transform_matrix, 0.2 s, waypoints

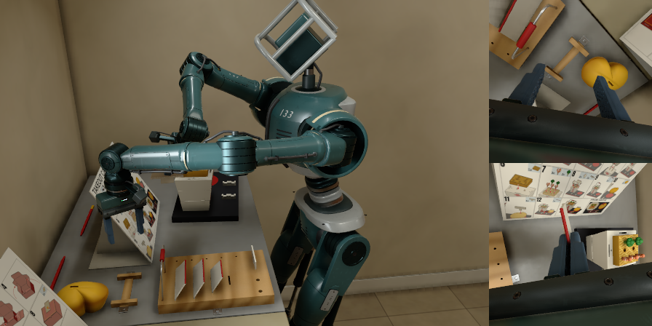R 455 -47 289, 31 -58 -75, -7 -80 59, 3. L 599 166 221, 0 -1 -100, 95 32 0, 68. Base. Camera 591 1243 836, -26 -89 -38, -96 29 -2
right matrix: 0.949 -0.068 0.307 0.455 0.130 -0.804 -0.580 -0.047 0.286 0.591 -0.755 0.289; gripper: 0.003
left matrix: -0.320 0.947 0.000 0.599 0.947 0.320 -0.006 0.166 -0.006 -0.002 -1.000 0.221; gripper: 0.068
base: 0.000 0.000 0.000

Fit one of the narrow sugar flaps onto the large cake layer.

right matrix: 0.943 -0.309 0.121 0.446 -0.165 -0.753 -0.637 -0.076 0.288 0.581 -0.761 0.299; gripper: 0.006
left matrix: -0.320 0.948 0.000 0.599 0.948 0.320 -0.006 0.166 -0.006 -0.002 -1.000 0.221
